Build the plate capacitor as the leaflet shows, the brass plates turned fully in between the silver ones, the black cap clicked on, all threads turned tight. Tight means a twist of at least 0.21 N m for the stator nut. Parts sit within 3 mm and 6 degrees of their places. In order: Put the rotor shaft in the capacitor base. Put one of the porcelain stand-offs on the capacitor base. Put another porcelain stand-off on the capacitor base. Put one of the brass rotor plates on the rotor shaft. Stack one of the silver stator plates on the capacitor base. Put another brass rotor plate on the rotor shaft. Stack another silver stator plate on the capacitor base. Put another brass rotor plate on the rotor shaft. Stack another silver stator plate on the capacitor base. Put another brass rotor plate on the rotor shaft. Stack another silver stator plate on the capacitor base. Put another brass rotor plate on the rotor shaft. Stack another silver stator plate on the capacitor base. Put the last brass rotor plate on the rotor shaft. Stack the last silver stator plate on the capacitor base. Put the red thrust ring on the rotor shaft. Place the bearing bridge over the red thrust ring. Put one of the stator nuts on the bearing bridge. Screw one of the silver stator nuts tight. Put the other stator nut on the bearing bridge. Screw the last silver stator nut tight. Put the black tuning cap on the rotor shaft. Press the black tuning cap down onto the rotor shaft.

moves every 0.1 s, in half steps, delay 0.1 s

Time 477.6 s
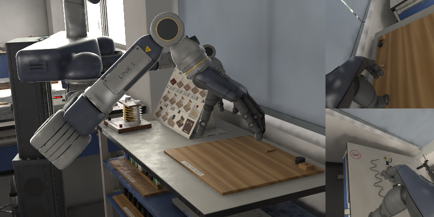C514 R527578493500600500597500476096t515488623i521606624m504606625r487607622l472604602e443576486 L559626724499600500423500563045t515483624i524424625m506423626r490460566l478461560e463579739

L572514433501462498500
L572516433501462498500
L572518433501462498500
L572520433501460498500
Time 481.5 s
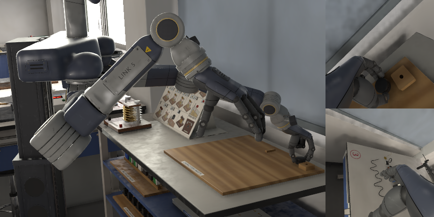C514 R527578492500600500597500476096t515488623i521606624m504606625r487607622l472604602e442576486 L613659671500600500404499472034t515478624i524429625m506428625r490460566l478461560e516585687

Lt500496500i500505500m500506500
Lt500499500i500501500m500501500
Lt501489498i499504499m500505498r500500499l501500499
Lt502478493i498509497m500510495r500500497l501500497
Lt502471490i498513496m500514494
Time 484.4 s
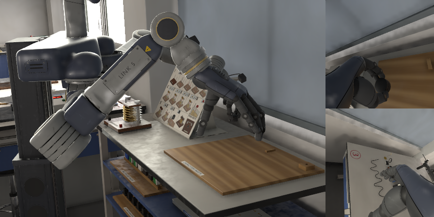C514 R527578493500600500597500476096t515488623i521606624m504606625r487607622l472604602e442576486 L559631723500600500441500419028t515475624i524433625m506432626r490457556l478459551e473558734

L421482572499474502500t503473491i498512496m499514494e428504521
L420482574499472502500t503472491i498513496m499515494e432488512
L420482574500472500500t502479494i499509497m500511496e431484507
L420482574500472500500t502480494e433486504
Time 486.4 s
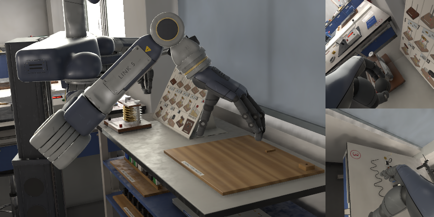C514 R527578493500600500597500476096t515488623i521606624m504606625r487607622l472604602e443576486 L473617805501600499540499408028t516476624i524433625m506432626r490457556l478459551e419557735

L424496570502470501500t500479494i498510498m500511496e521516511
L429500563502470501500t501476493i498511497m500512495e528514512
L433512558502474501500t502473491i498513496m500514494
L443526552502482501500t502472491m500515494
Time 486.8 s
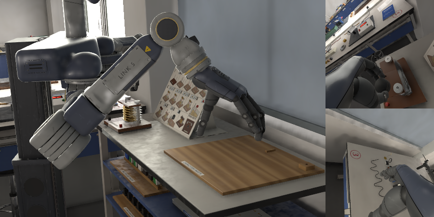C514 R527578493500600500597500476096t515488623i521606624m504606625r487607622l472604602e443576486 L456617821501600499559499420028t515475624i524433625m506432626r490457556l478459551e423560737

L461542535
L478550521502498501500
L491534507
Lt502479494i499509498m499511496
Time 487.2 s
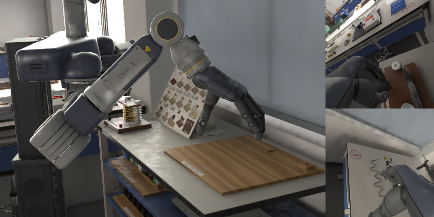C514 R527578493500600500597500476096t515488623i521606624m504606625r487607622l472604602e443576486 L447625829501600499566499425028t515475624i524434625m507432625r490457556l478459551e428567739

Lt502480495i499508498
hold
L498498499
hold
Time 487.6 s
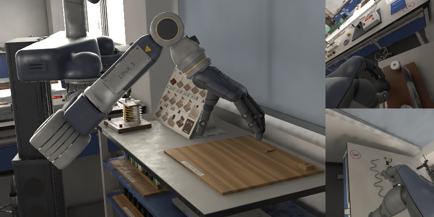C514 R527578493500600500597500475096t515488623i521606624m504606625r487607622l472604602e443576486 L447627829500600500566500425028t515476624i524433625m506432625r490457556l478459551e427568739

L500500500
L501502498
hold
L499502497
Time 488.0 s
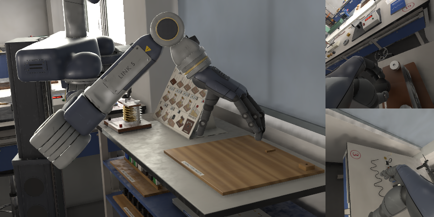C514 R527578493500600500597500476096t515488623i521606624m504606625r487607622l472604602e443576486 L447627830500600500566500425028t515476624i524433625m506432625r490457556l478459551e428568740

L498502499
L498506499
L498510499
L499512497
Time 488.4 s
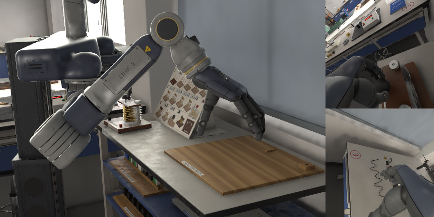C514 R527578493500600500597500475096t515488623i521606624m504606625r487607622l472604602e443576486 L447628830500600500566500425028t515476624i524433625m506432625r490457556l478459551e428569740

L499508497
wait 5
L499500497
hold
hold
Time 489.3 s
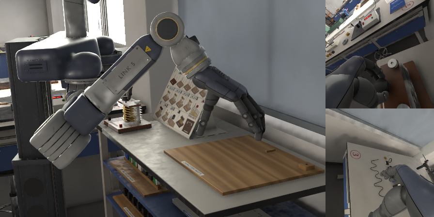C514 R527578493500600500597500476096t515488623i521606624m504606625r487607622l472604602e443576486 L448630829500600500566500425028t515476624i524433625m506432625r490457556l478459551e428570740

hold
L499502497
L499506497
L499510497
L498510499
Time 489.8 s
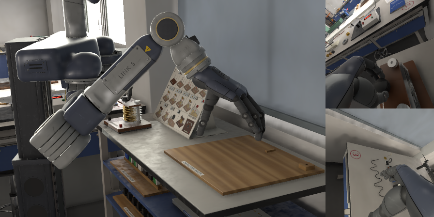C514 R527578493500600500597500476096t515488623i521606624m504606625r487607622l472604602e443576486 L448631829500600500566500425028t515476624i524433625m506432625r490457556l478459551e428570740

L498512499t503477493i498511497
L498516499498500499500t503474491i498512496m500513495
L498520499t503472490i498513496m500514495
L498522499
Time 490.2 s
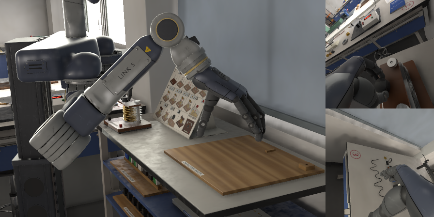C514 R527578492500600500597500475096t515488623i521606624m504606625r487607622l472604602e443576486 L448631829500600501566500425028t515475624i524433625m506432625r490457556l478459551e428571740

hold
L499520497i497513496
hold
L498520499
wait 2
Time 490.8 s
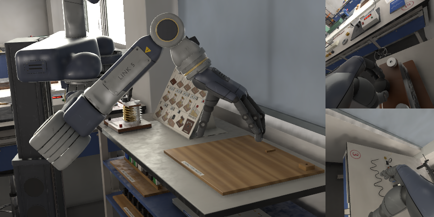C514 R527578492500600500597500475096t515488623i521606624m504606625r487607622l472604602e443576486 L448632829500600501566500425027t515475624i524433625m506432625r490457556l478459551e428571740

L498514499
L498508499
L498502499e502492501
L498496499
L499494497
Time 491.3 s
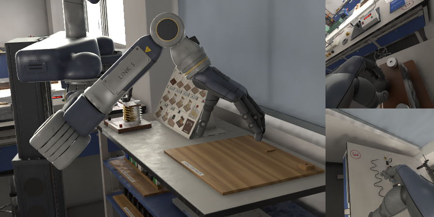C514 R527578492500600500597500475096t515488623i521606624m504606625r487607622l472604602e443576486 L447631829500600500566500425028t515475624i524433625m506432625r490457556l478459551e428570740

L499492497t503476493i498512497m500513496
Lt502481495i499509498m500511497
Lt502478493i498511497m500512495
Lt502475492i498512497m499514495
Lt503472491i498514496m499515494
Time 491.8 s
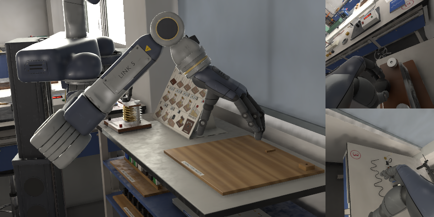C514 R527578493500600500597500476096t515488623i521606624m504606625r487607622l472604602e443576486 L448631829500600500566499425028t516475624i524433625m506431626r490457556l478459551e428570740

hold
L499496497
L499498497t502473491
hold
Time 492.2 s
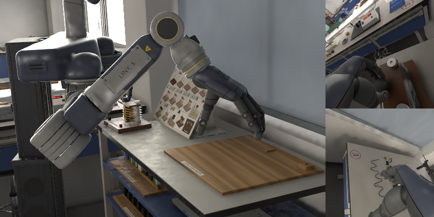C514 R527578493500600500597500475096t515488623i521606624m504606625r487607622l472604602e443576486 L448631829500600500566500425027t516475624i524433625m505431626r490457556l478459551e428570740

hold
hold
Le497516501
Re502500501 Le494532499
Lt501476493i498512497m500513495e496540498
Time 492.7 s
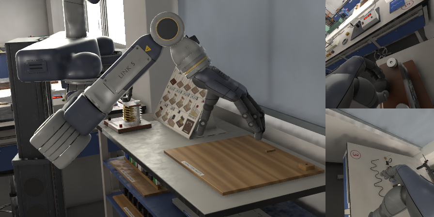C514 R527578493500600500597500475096t515488623i521606624m504606625r487607622l472604602e443576486 L448631829500600500566500425027t516475624i524433625m505431626r490457556l478459551e428571740

Lt502474491i498513496m500514494e497538497
Lt501477493i498511497m501513495e502542496
Lt501481494i498509497m501511496e504542495
Lt501479494i498510497e510536498
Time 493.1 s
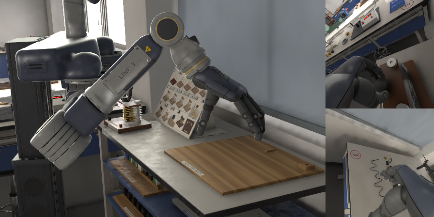C514 R527578493500600500597500475096t515488623i521606624m504606625r487607622l472604602e443576486 L448631829501600500566499425028t516475624i524433625m506432625r490457556l478459551e427580739

L499498497t501480494i498509497e512536497
Lt501479494i498510497e515538496
Lt501476493i498511497m499512496e517534496
L499498497t500480495i499509498m500511497e519534495
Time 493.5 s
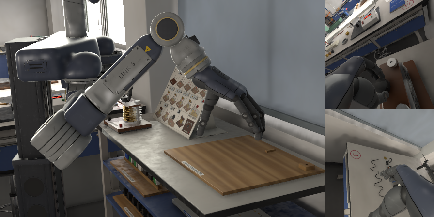C514 R527578493500600500597500475096t515488623i521606624m504606625r487607622l472604602e443576486 L448631829501600500566499425028t516475624i524433625m506432625r490457556l478459551e430588739

Lt501477493i499511497m500512495e524532495
Lt501480495i499509498m500511496e526530496
Lt501479494i498510497m500512496e528526497
Lt501480494m500511496e530526496
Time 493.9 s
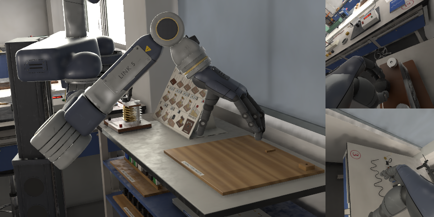C514 R527578493500600500597500475096t515488623i521606624m504606625r487607622l472604602e443576486 L448631829501600500566499425028t515475624i524433625m506431626r490457556l478459551e434595738

L499500497t501479494e531524494
Lt501476492i498511497m499513495e533520495
Lt501479494i498510498m499512496e535516495
Lt501476493i498511497m500513495e535514495
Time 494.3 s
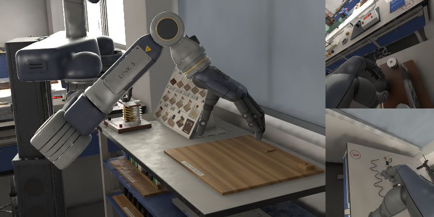C514 R527578493500600500597500476096t515488623i521606624m504606625r487607622l472604602e443576486 L448631829501600500566500425028t515475624i524433625m506431626r490457556l478459551e441600736

Lt502474491i498513496m500514494e535512495
Lt502472491i498514496m500515494e537510496
Le539506495
Li498513496e539504495
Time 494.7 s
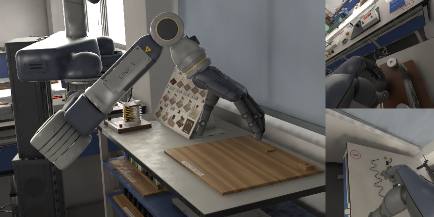C514 R527578493500600500597500475096t515488623i521606624m504606625r487607622l472604602e443576486 L448631829501600500566500425027t515475624i524433625m506431625r490457556l478459551e449603735

Le537502494
Le537498496
Le537494496
Lt501476493i498511497m500513496e537492496
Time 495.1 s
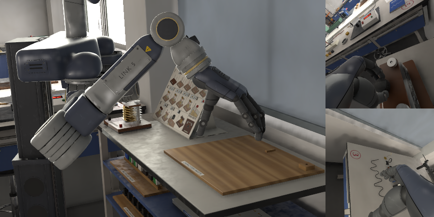C514 R527578493500600500597500476096t515488623i521606624m504606625r487607622l472604602e443576486 L448631829501600500566500425027t515475624i524433625m506431625r490457556l478459551e457603734

Lt500490498i499505499m500506499
Lt500501500i500499500m500499500
Lt500502500i500498500m500498500
Lt500503500i500497500m500497500
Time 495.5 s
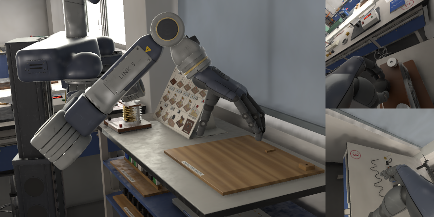C514 R527578493500600500597500476096t515488623i521606624m504606625r487607622l472604602e443576486 L447631829500600500566500425031t516476625i524432625m506430626r490457556l478459551e462602734

Lt500504500i500497500m500497500
Lt500509500i500490500m500490499r500502504l500500502
Lt500513500i499485500m500488499l500501503
Li499489500r500502507l501502506
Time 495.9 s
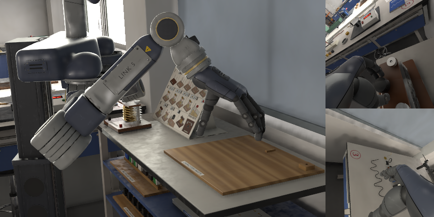C514 R527578493500600500597500475096t515488623i521606624m504606625r487607622l472604602e443576486 L448631829501600500566499425045t516483625i524424626m506422626r490458558l478459552e462602734

Lt500506500r500500504l500501503
Lr500500504
Ll500500502
Lr500500502l500500503
Lt500499500r500500502l501500502
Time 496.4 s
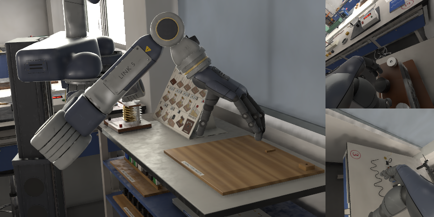C514 R527578493500600500597500475096t515488623i521606624m504606625r487607622l472604602e443576486 L448631829501600500566499425061t515491625i523416626m506416625r490459564l478460556e462602734

L498496499l501500502
L498478499r500501501
L496454498
L486442492500506500500l500501501
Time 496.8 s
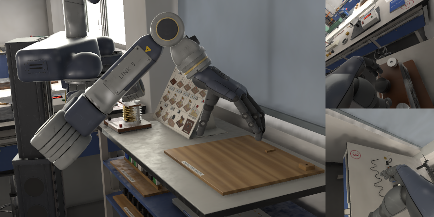C514 R527578493500600500597500475096t515488623i521606624m504606625r487607622l472604602e443576486 L448629829501600500566499425060t515491625i523416626m506416625r490459566l479460559e462601734

L470442483500514500500
L453450478500522500500e494508498
L442462473500530500500
L435470468500532500500
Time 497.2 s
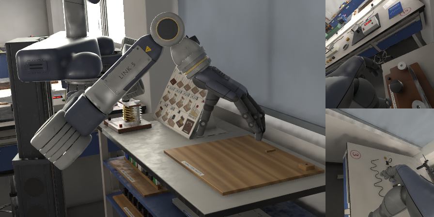C514 R527578493500600500597500476096t515488623i521606624m504606625r487607622l472604602e443576486 L442617826500600500558500419060t515491625i523416625m506416625r490460566l479461560e461600734

L434470467500534500500
L434468467498534499500
L435468468500532500500
L443472471500528500500
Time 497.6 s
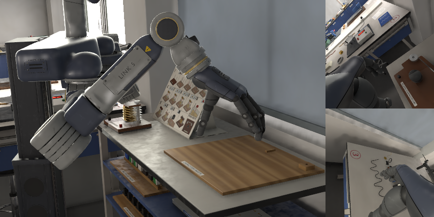C514 R527578493500600500597500475096t515488623i521606624m504606625r487607622l472604602e443576486 L428611820500600500536500407060t515491625i523416625m506416625r490460566l479461560e455603734

L454480476500524500500
L473486486500514500500
L489494495
hold
